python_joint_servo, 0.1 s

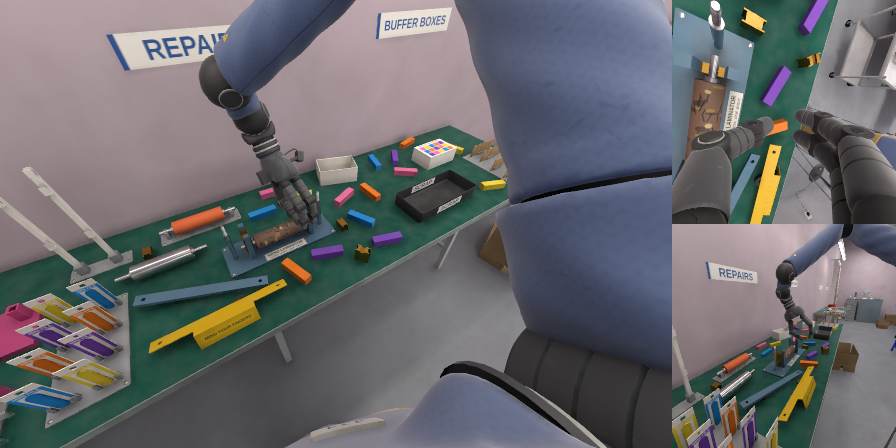R joints 129 13 -136 109 -65 49 -35, 610 -121 911, -42 -22 -88, -81 -34 47, 27, tips 0 -25 177, 15 24 178, -15 24 178. Torso joints 551. Base. Camera 132 -33 1369, 66 -26 -71, -36 -93 0
arm.servo_j([2.244, 0.227, -2.366, 1.901, -1.138, 0.853, -0.606])
arm.gripper.move(0.027)
arm.move_thumb(0.000, -0.025, 0.177)
arm.move_index(0.015, 0.024, 0.178)
arm.move_middle(-0.015, 0.024, 0.178)
torso.move(0.551)
base.move(0.000, 0.000, 0.000)

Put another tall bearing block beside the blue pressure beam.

arm.servo_j([2.243, 0.149, -2.384, 1.798, -1.054, 0.955, -1.027])
arm.gripper.move(0.026)
arm.move_index(0.015, 0.025, 0.178)
arm.move_middle(-0.015, 0.023, 0.178)
